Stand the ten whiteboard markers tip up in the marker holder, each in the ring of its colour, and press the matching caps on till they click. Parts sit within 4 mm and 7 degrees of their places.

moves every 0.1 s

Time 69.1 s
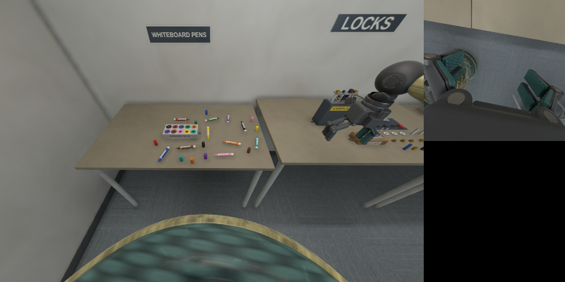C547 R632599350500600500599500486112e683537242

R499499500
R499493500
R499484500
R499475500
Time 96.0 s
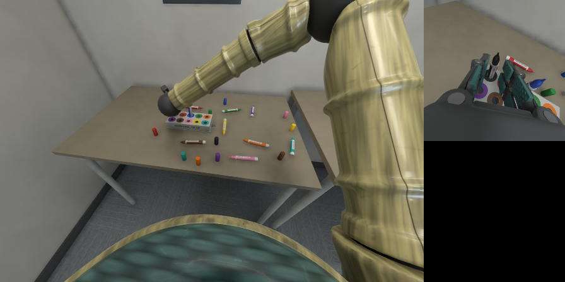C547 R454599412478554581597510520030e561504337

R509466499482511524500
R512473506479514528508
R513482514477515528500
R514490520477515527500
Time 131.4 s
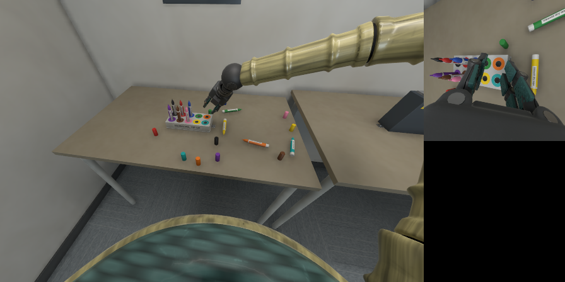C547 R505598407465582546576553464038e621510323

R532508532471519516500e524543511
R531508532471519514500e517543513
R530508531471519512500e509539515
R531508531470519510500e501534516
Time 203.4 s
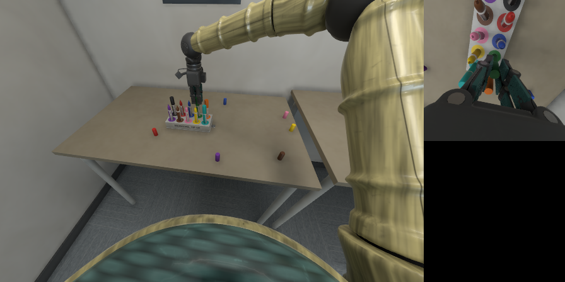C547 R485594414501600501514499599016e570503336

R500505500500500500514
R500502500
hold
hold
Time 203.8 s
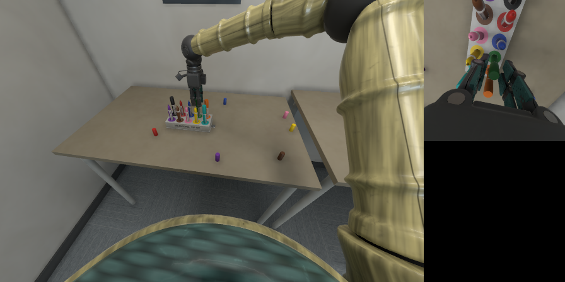C547 R485596414501600501514499599030e570504336

R500498499
R500491499
R500481499
R502468494500498500500e506488491
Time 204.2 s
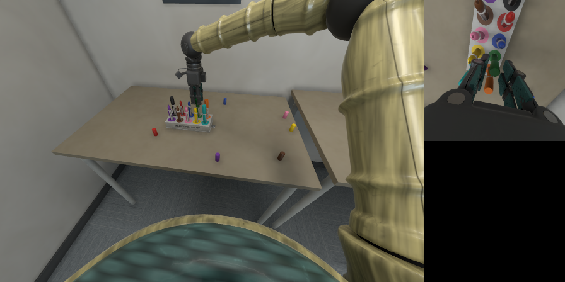C547 R485592414501600501514499599030e570502335

R504460486500496500511e512483486
R509467472500493500500e521479481
R514482459500491500500e529479478
R518501451499489500500e535484479
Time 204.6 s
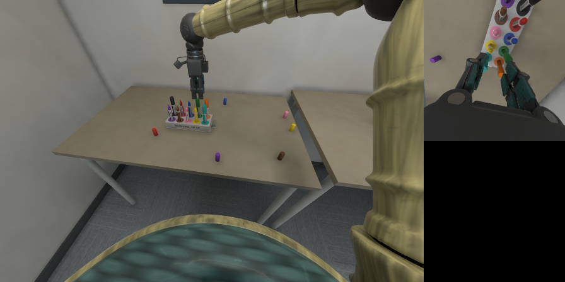C547 R489579402501600501505499600041e579493327

R520515447499488500500e536489482
R520525446499487500500e535494484
R519529446499487500500e532498487
R519530448499487500500e530500489
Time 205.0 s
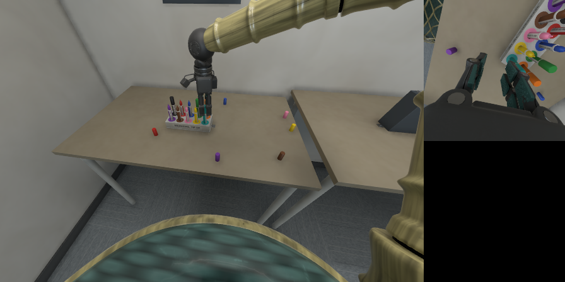C547 R497588380500600501486499599041e593490320

R519531449499487500500e528501490
R519533448499487500500e525502491
R518533449499488500500e522503492
R516530456499491500500e516503494
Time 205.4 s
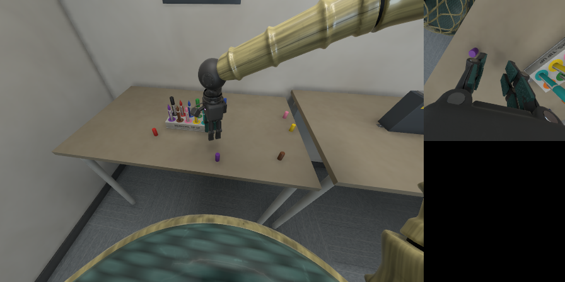C547 R505602358500600501468499595041e604490316

R513527465499495500500e510503497
R508521476
R504515486
R502507494
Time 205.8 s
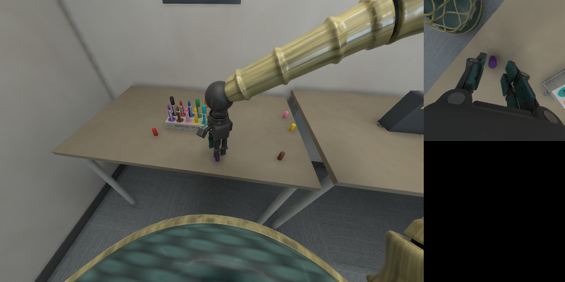C547 R510611347500600501463499593041e607491315

hold
R500500500
hold
hold
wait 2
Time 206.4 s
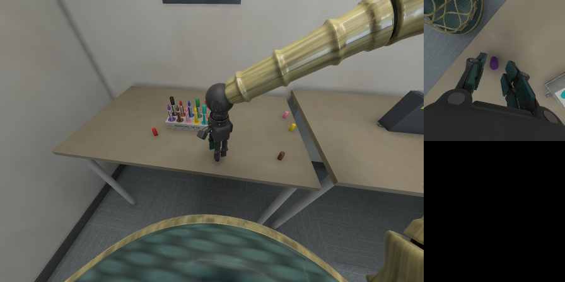C547 R510612346500600501464499593041e607491315

R499508500500499500500
R499516499
R500520499
R500517500e495507509
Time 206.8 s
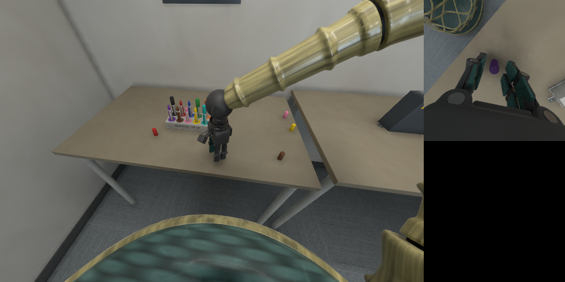C547 R510618346500600500463500593041e605492317

R500512500e497507507
R500508500500500500460
R500504500
hold
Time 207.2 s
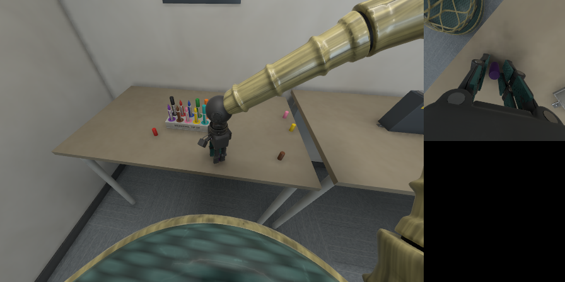C547 R510621346500600500463500593018e604494319

R500500500
R499499500
R497492502
R493483507500499500500
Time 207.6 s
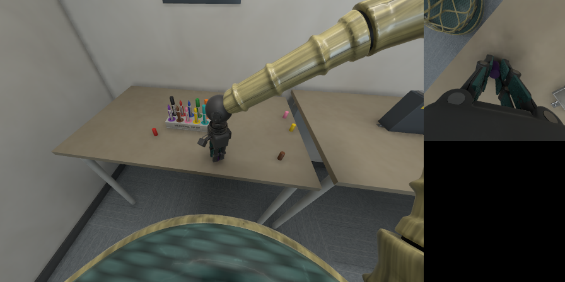C547 R509620346500600500463500593017e604494319

R483474517500496500500
R472470526500491500500e488503508
R465470534500484500500e483509516
R462473537500479500500e479513521
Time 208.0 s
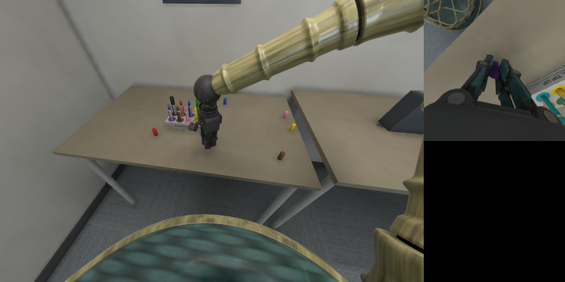C547 R499608357500600500450500587017e599495322

R461474539500476500500e476515522
R460476540501475500500e472517523
R459476540501475500500e470517522
R459477539501475501500e468517521
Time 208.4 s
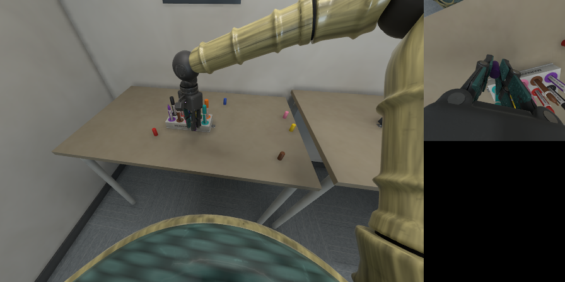C547 R482597373501600500423501564017e587502332

R459478539501475501500e465518520
R460478540501476500500e462518519
R459479541501476500500e458519518
R459482540501477500500e456519516
